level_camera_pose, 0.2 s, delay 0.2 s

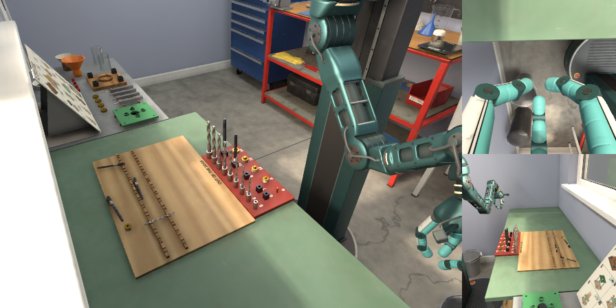R 437 530 370, 0 100 0, -2 0 100, 20, tips 0 -18 152, 16 9 153, -16 9 153. Base. Camera 657, 1 60 80, 100 -1 0
R609632343500600500498500600020t500500500i500500500m500500500 B500500500

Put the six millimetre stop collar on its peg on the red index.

R609641343t500499500
